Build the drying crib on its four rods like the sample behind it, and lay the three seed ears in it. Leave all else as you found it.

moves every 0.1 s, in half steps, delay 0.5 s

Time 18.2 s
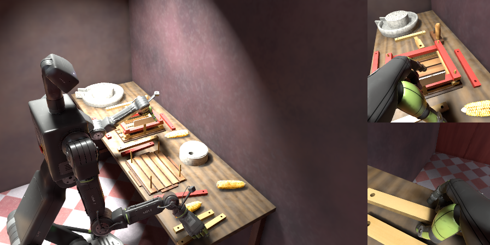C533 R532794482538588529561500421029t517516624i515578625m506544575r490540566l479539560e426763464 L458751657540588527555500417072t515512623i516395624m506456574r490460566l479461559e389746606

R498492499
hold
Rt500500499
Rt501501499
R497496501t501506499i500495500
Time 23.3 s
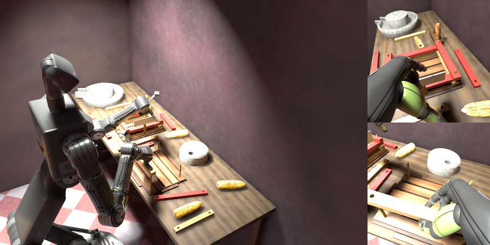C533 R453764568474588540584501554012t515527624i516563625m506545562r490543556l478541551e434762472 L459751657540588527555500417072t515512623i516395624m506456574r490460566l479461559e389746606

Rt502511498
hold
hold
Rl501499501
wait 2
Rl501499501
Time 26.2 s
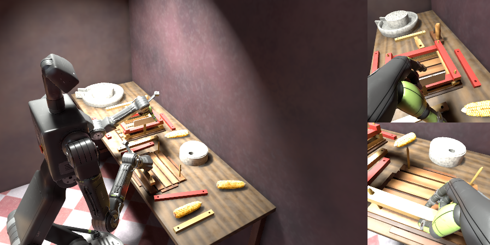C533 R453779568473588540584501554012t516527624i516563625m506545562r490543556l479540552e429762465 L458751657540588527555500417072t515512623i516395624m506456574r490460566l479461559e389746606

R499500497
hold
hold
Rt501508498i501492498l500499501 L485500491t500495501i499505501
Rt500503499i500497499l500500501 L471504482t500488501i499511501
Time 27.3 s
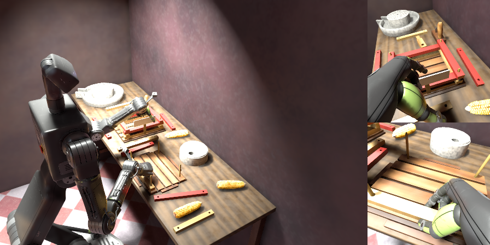C533 R453789568473587540584501554013t516526624i516564625m506545562r490543556l479539553e426763463 L455752655540588527555500417060t515504624i515403625m506456574r490460566l479461559e386748605

R523442484492474479500m500500506r500499504l500500502 L471554482t500497500i500503500m500501500r499500500l500501500
R531448477495474478500m500500505r500500504l500500502 L478556485t500497500m500500501
R541456469495474478500m500499504r500500502 L485554489m500500501r500500501l500500501
R552462460495474478500r500500502 L490552493
R564466453498474477500r500500502l501500502 L494546495e482506491
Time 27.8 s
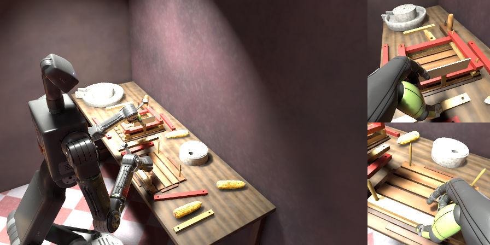C533 R454779567476590535580498560030t516515624i516577625m506544567r490542559l479539555e431762464 L442760648540588527555500416036t515489624i515419625m506456574r490460566l479461559e373755600

R571472447498474477500r500500502 L497538496e486504496
R573478444499474478500 L498530499e491502496
R573482444501474478500r500499501l500500501 L498522499
R569484447502474477500 L496510498
R569486447504474478500
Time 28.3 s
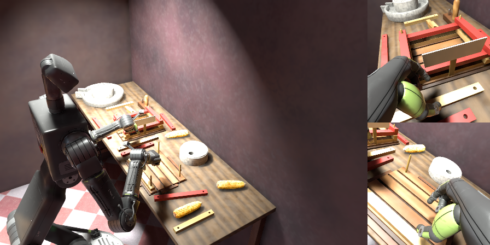C533 R466767559488596526561486578030t515516624i515578625m506544574r490541564l478539558e448754459 L438776645540588526555500416030t515484624i515422625m506456574r490460566l479461560e363760595

R568486446506472478500
R568486446506474478500
R563486450506476478500
R556488456507478481500
R545490466507482486500
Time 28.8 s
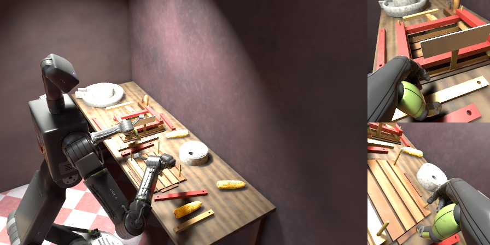C533 R486762545503597526536475590030t515516624i515578625m506544574r490540566l479539560e459737440 L438782644540588526555500416030t515484624i515422625m506456574r490460566l479461560e361761593

R532492475505488489500
R513494486503494495500
R502496496
hold
hold
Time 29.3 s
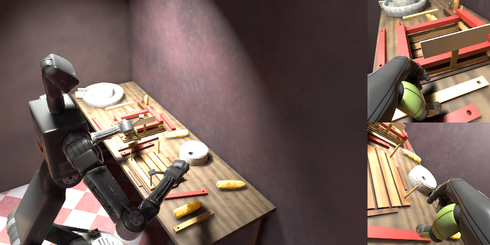C533 R504759532514593533510465593030t515516624i515578625m506544574r490540566l479539560e463719427 L438782644540588526555500416030t515484624i515422625m506456574r490460566l479461560e361761593

hold
hold
R495500502
hold
R495498502
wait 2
L499516502502500501500
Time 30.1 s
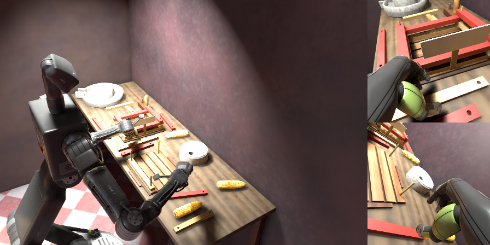C533 R508758529516592536505463593030t515516624i515578625m506544574r490540566l479539560e463718426 L438782644540588527555500416030t515484624i515422625m506456574r490460566l479461560e361761594

L501534503
L500544500
L500542500
L497536501
L497528501
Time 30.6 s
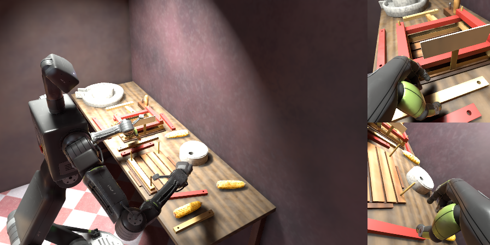C533 R507758530516592536505463593030t515516624i515578625m506544574r490540566l479539560e463718426 L438782644540588526555500416030t515484624i515422625m506456574r490460566l479461560e361761593

L497516501
hold
hold
Lt498500500
hold
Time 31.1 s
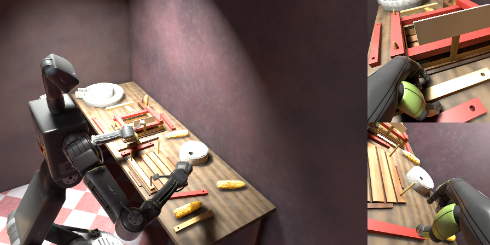C533 R507758530516592536505463593030t515516624i515578625m506544574r490540566l479539560e463718426 L438792645540588527555501416030t515484624i515422625m506456574r490460566l479461560e360761591

L497500501
L497494501
L497494501500498500500t497500500
L498494499
Lt500500501
Lt501500500
Lt501495500i500505500
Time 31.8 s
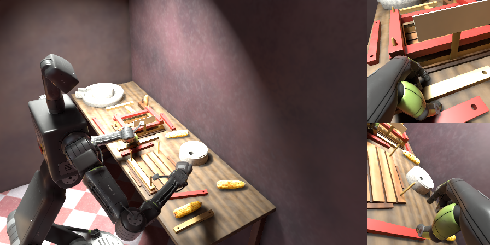C533 R507758530516592536505463593030t515516624i515578625m506544574r490540566l479539560e463718426 L438793645540587527555501416030t516484624i515422625m506456574r490460566l479461560e360762591

hold
Lt501495500
Lt501496500i500504500
Lt500496500i500504500
Lt500496500i500504500
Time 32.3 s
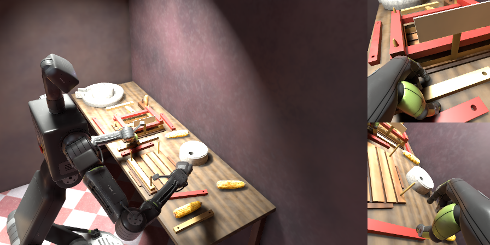C533 R507758530516592536505463593030t515516624i515578625m506544574r490540566l479539560e463718426 L438793645540587528555501417030t514484625i515422625m506456574r490460566l479461560e360762591

Lt500496500i500504500
Lt500496500i500504500
Lt500495500i500504500
Lt500495500i500504500
Lt500495500i500504500
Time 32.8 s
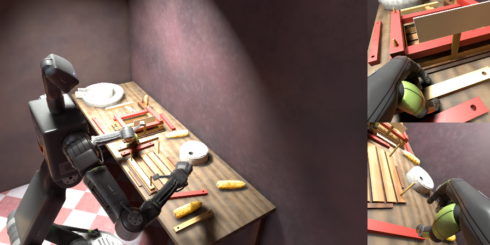C533 R507758530516592536505463593030t515516624i515578625m506544574r490540566l479539560e463718426 L438793645540587528555501417019t515477624i515429625m506457574r490460566l479461560e360762591

Lt500499500i500501500
Lt500495498i500505498m500500499r500500499l500500499
Lt501490497i501509497m500500497r500500497l500500497
R501498498499498497500 L497494501t501488497i501511497l501500497e498498510
R516496485501492494500 L497470501500504500500t501489497m500500497r500500497
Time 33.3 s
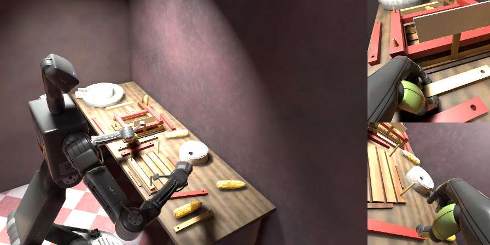C533 R507758530516592536505463593030t515516624i515578625m506544574r490540566l479539560e463718426 L438793645540587528555501417012t515472625i515434626m506457574r490460566l479461560e360762591

R535492472505486489500 L499444502500510500500m500500497r500500497l501499498
R550488459509482486500 L501434498500522500500m500500497l501500498
R560488453512478484500 L504436495500532500500m500500497r500500497l500500498
R563488450512476484500 L509440491500536500500m500500497r500500497l500500498
R565488451512474484500 L517446484500538500500e485488533
R565486451514474484500 L524452478500538500500m500500497r500499497l500499498e490488531
R562488452514476484500 L529456472498538499500e499488526
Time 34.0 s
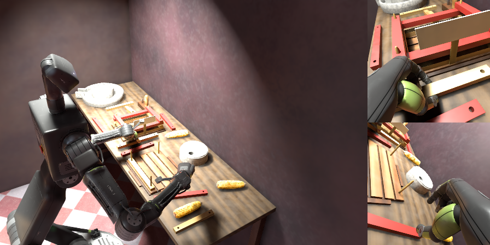C533 R511758527518591538498462592030t515516624i515578625m506544574r490540566l479539560e462719425 L438787645541587526553501415010t515471624i515435625m506456570r490460562l479461556e359761593

R559488455513478486500 L536460466499538497500e508490521
R550490459511482490500 L541464460501536498500i502511497m500499498r499499499l500499499e516492518
R539492470510486494500 L546470453500536500500e524492514
R525494479507490494500 L553472448500538500500e531490510
R511496490504494497500 L554478446498538499500r500499499l500499499e533490509
